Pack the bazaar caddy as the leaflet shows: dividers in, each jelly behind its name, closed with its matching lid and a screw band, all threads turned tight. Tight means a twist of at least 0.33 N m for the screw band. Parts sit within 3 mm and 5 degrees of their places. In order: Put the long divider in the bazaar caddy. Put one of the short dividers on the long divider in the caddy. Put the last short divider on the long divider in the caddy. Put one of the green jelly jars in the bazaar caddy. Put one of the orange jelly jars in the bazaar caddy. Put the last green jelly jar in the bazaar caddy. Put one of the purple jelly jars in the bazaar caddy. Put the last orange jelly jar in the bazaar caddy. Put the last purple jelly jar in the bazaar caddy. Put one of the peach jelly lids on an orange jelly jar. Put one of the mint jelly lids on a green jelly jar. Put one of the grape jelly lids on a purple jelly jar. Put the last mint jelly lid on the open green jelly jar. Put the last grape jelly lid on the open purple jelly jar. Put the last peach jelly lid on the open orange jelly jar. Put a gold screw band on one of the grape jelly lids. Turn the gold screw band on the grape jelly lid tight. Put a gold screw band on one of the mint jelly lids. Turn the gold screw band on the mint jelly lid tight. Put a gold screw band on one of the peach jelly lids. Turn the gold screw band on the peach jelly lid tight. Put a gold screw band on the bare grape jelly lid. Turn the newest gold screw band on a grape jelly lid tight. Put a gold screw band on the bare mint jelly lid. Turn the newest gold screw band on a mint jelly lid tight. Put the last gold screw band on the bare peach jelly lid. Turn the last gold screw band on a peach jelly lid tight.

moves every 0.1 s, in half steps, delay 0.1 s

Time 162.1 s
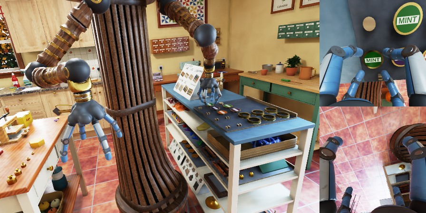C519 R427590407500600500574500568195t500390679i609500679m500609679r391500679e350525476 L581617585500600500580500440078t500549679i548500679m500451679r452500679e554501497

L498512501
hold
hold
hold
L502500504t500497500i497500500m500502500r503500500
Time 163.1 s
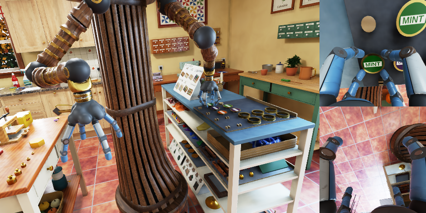C519 R427590407500600500574500568195t500390679i609500679m500609679r391500679e350525476 L581620585500600500580500440067t500542679i543500679m500456679r457500679e554502498

Lt500498499i497500499m500503499r503500499
Lt500498499
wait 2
L502486504
L505468506
L518452518
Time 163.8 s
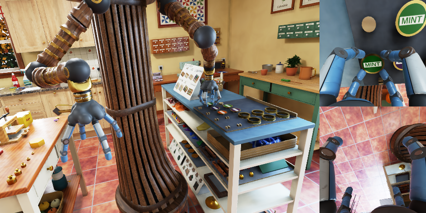C519 R427590407500600500574500568195t500390679i609500679m500609679r391500679e350525476 L582618585500600500580500440063t500541678i541500678m500458678r459500678e554502497

L536446533
L560454555
L578464573500498500500
L590472583e576522560
L592474584500498500500e576522568
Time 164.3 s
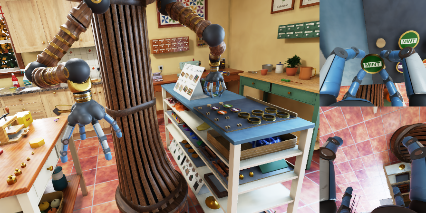C519 R427590407500600500574500568195t500390679i609500679m500609679r391500679e350525476 L597606598500600500581500441063t500541678i541500678m500458678r459500678e566501503

L582476589
L571476594499498498500
L549476605
L530474615
L515476622501498497500
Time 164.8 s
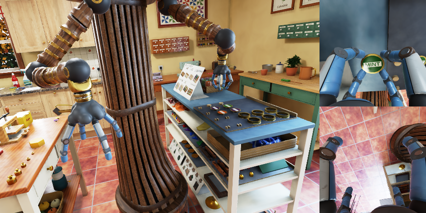C519 R427589407500600500574500568195t500390679i609500679m500609679r391500679e350525476 L616599624499600500582500442063t500541678i541500678m500458678r459500678e587507525

L508476625
L504476627e551508604
L505476624502498499500
L505476624
L504476625
